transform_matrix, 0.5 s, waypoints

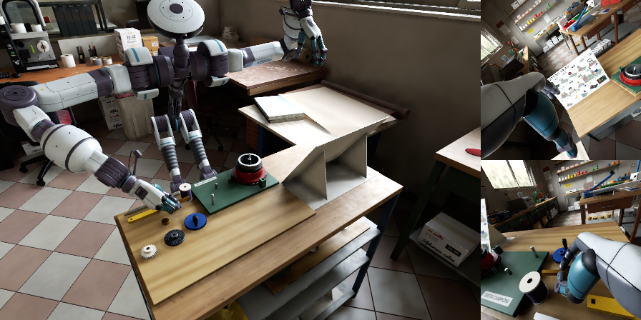R 702 -257 44, -2 70 -71, 100 6 3, 0, tips 24 44 133, 27 68 135, 9 56 78. L 477 483 423, 0 0 -100, -100 0 0, 119, tips 21 14 152, 30 -130 154, 6 -130 154. Base. Camera 1467 -424 746, -72 41 -56, 49 87 0
right matrix: -0.068 0.997 -0.022 0.702 0.708 0.064 0.703 -0.257 0.703 0.032 -0.711 0.044; gripper: 0.000; thumb: 0.024 0.044 0.133; index: 0.027 0.068 0.135; middle: 0.009 0.056 0.078
left matrix: 0.001 -1.000 -0.001 0.477 -1.000 -0.001 0.000 0.483 0.000 0.001 -1.000 0.423; gripper: 0.119; thumb: 0.021 0.014 0.152; index: 0.030 -0.130 0.154; middle: 0.006 -0.130 0.154
base: 0.000 0.000 0.000

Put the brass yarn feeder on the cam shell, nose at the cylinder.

right matrix: -0.074 0.997 -0.013 0.695 0.798 0.067 0.598 -0.225 0.597 0.034 -0.801 0.087; thumb: 0.025 0.052 0.130; index: 0.029 0.060 0.131; middle: 0.009 0.055 0.079
left matrix: 0.000 -1.000 -0.001 0.477 -1.000 0.000 0.000 0.483 0.000 0.001 -1.000 0.423
